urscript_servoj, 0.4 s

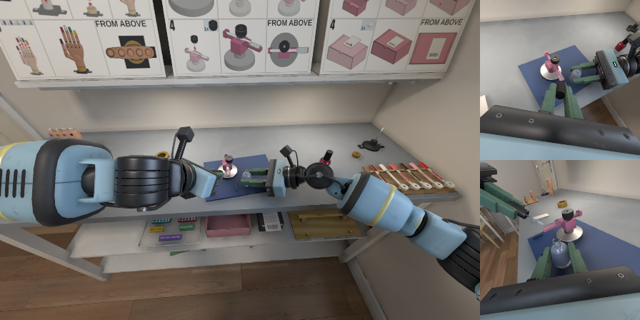R joints 85 40 -65 97 -70 30 -52, 574 -32 811, 27 92 -30, 96 -28 1, 32. L joints 125 40 -96 128 -137 62 69, 525 56 882, 64 -40 -66, -53 -85 0, 16. Torso joints 306. Base. Head -1 43. Camera 227 -2 1211, 73 -2 -68, -3 -100 0
servoj([1.4823, 0.6902, -1.1335, 1.6955, -1.2213, 0.5184, -0.9142]) # right
rq_move(182) # right
servoj([2.1827, 0.7029, -1.6700, 2.2425, -2.3899, 1.0819, 1.2112]) # left
rq_move(217) # left
set_torso([0.306])
set_base([0.000, 0.000, 0.0000])
set_head([-0.0259, 0.7521])

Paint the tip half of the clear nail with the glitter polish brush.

servoj([1.4835, 0.6889, -1.1427, 1.6912, -1.2265, 0.5240, -0.9075]) # right
rq_move(207) # right
servoj([2.1746, 0.6879, -1.6673, 2.2001, -2.3849, 1.0632, 1.1899]) # left
rq_move(236) # left
set_base([0.000, 0.000, 0.0003])
set_head([-0.0275, 0.7495])
